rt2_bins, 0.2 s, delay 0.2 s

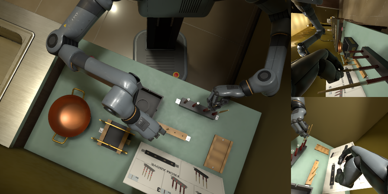R 568 -88 287, 9 12 -99, 64 75 14, 4, tips 17 32 108, 25 60 109, 6 44 75, -13 40 67. L 478 166 195, 68 -34 -65, 37 93 -10, 0, tips 16 -38 123, 24 -55 125, 6 -50 124, -14 -43 56. Base. Camera 594 -114 1159, -16 0 -99, 0 100 0

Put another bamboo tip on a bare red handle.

0 128 128 128 128 128 128 246 128 128 128 128 128 128 128 128 128 128 128 128 128 128 127 128 128 128 255 128 128 128 128 128 128 128 128 128 128 128 128 128 128 128
